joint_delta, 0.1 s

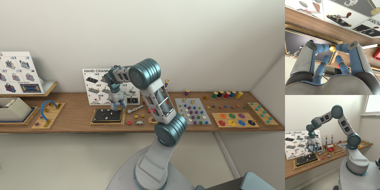R joints 75 -79 30 97 0 54 163, 513 -134 85, 0 0 -100, -94 -35 0, 36, tips 0 -28 157, 28 0 158, 0 28 157, -28 0 158. Torso joints 567. Base. Head -43 45. Camera 0 107 742, 52 -48 -71, -68 -73 0

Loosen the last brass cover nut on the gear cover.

R501497523516506458514499t500500499i501500499m500501499r500500499 B500500500
